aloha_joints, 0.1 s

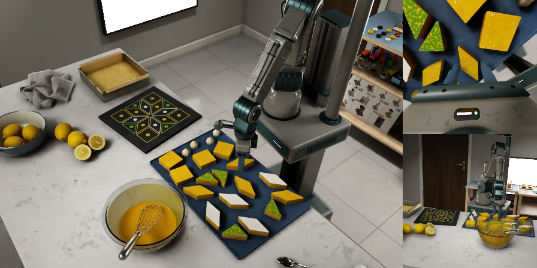R joints -58 19 -31 126 15 39 54, 392 203 36, 0 0 -100, -60 -80 0, 51. Torso joints 509. Base. Camera 975 954 1004, -36 -65 -67, -87 49 1
[-1.016, 0.330, -0.534, 2.193, 0.264, 0.677, 0.940, 0.46, 0.509, 0.000, 0.000, 0.000]

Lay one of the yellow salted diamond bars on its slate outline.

[-1.005, 0.344, -0.525, 2.199, 0.279, 0.657, 0.926, 0.46, 0.509, 0.000, 0.000, -0.001]
